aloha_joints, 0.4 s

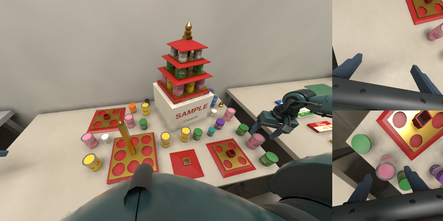R joints 22 99 -44 105 -87 68 -142, 326 -512 852, -1 0 -100, 48 88 0, 72. L joints 97 93 -107 76 -63 61 -55, 420 594 903, 43 -25 -87, -50 -87 1, 110. Torso joints 364. Base. Head -10 44. Camera 110 -14 1295, 71 -12 -69, -17 -99 0
[1.687, 1.621, -1.862, 1.320, -1.096, 1.072, -0.966, 1.00, 0.388, 1.723, -0.766, 1.827, -1.517, 1.180, -2.479, 0.65, 0.364, 0.000, 0.000, 0.000, -0.173, 0.767]

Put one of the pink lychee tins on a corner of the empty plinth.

[1.687, 1.621, -1.862, 1.320, -1.097, 1.072, -0.966, 1.00, 0.380, 1.709, -0.772, 1.818, -1.530, 1.169, -2.469, 0.65, 0.364, 0.000, 0.000, 0.000, -0.172, 0.767]
